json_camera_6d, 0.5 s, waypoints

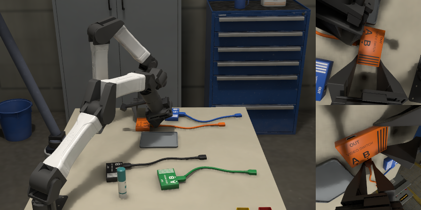R -10 74 1661, 36 63 69, 1 -74 67, 21. L -58 61 1707, 0 100 -4, -100 0 4, 55. Camera 756, -2 -92 -40
{"right": {"position": [-0.010, 0.074, 1.661], "rotation": [-0.931, 0.233, 0.280, 0.014, -0.745, 0.667], "gripper": 0.021}, "left": {"position": [-0.058, 0.061, 1.707], "rotation": [-0.037, -0.041, -0.998, -0.999, -0.003, 0.037], "gripper": 0.055}}

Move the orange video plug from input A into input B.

{"right": {"position": [-0.012, 0.074, 1.661], "rotation": [-0.932, 0.237, 0.276, 0.016, -0.733, 0.681], "gripper": 0.011}, "left": {"position": [-0.058, 0.061, 1.708], "rotation": [-0.046, -0.038, -0.998, -0.999, 0.002, 0.046], "gripper": 0.045}}
